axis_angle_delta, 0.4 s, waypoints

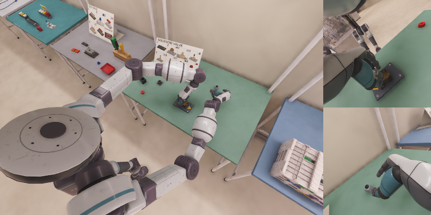R 977 144 928, 39 72 -58, 88 -48 0, 28, tips 21 25 153, 22 91 155, 9 54 93. L 684 225 933, 1 0 -100, 98 18 1, 34, tips 21 -30 153, 34 -84 155, 9 -84 154. Base. Camera 298 -295 1996, 17 46 -87, 87 -49 -9

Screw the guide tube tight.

right position: 0.0 0.0 0.0; gripper: 2.8; thumb: 0.0 0.0 0.0; index: -0.1 0.0 0.0; middle: 0.0 0.0 0.0
left position: 0.1 0.2 0.1; rotation: -0.01 0.00 1.00 41.8; gripper: 3.1; thumb: 0.0 -0.3 0.0; index: 0.0 0.1 0.0; middle: 0.0 -0.1 0.0
base: 0.0 0.0 0.0
